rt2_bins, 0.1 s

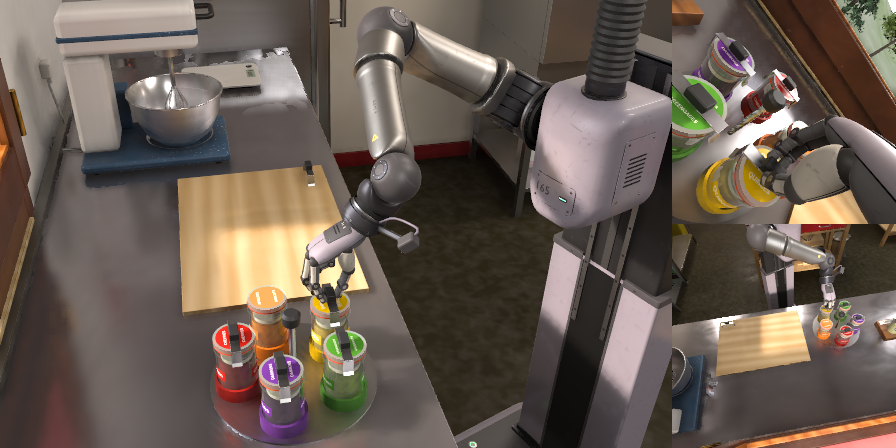R 535 -35 989, 0 0 -100, 94 -34 0, 10, tips 13 28 104, 20 50 106, 6 50 105, -8 36 47. Base. Camera 964 690 1658, -44 -72 -55, -85 52 0

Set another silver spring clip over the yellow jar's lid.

0 128 128 128 128 128 128 227 128 125 129 128 131 129 128 130 129 128 128 128 128 128 128
